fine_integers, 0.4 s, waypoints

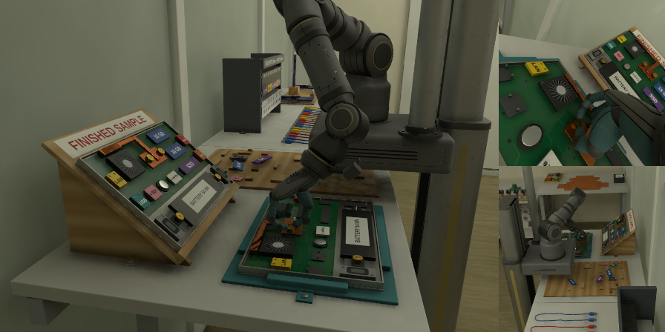R 184 408 787, -4 2 -100, 97 26 -3, 4, tips 9 26 92, 20 47 92, 6 38 58. Base. Camera 91 1098 1124, 22 -93 -30, -97 -23 -1
18390,40783,78659,-18871,-24529,73,360,933,2646,9169,2014,4725,9162,559,3807,5787,0,0,0

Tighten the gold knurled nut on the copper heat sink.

18297,40824,78667,-18871,-24528,79,20,1743,3505,8705,1672,4058,8767,559,3806,5752,75,4,1
